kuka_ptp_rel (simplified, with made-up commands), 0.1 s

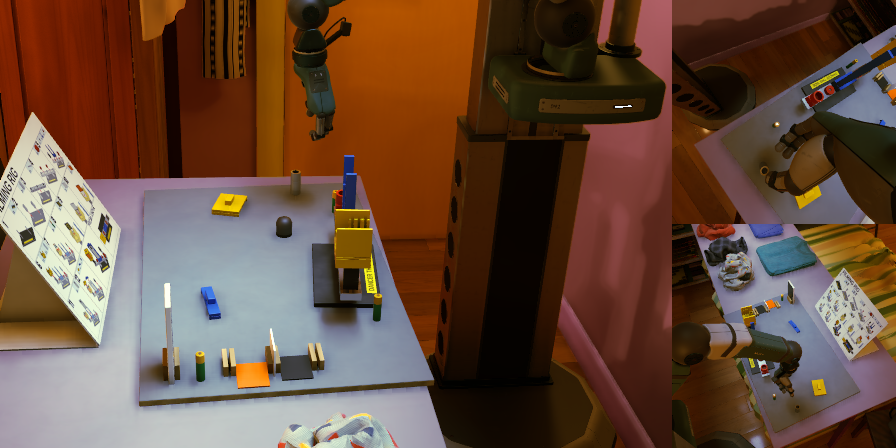R joints 87 35 102 46 -101, 50 -474 185, -59 -10 -80, 77 23 -59, 31, tips 15 25 124, 24 70 126, 6 70 125. Torso joints 715. Base. Camera 1824 -651 885, -88 11 -46, 11 99 4

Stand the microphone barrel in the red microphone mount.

PTP_REL {A1 0.49, A2 0.06, A3 1.26, A4 -3.92, A5 5.80}
GRIP(33.4)
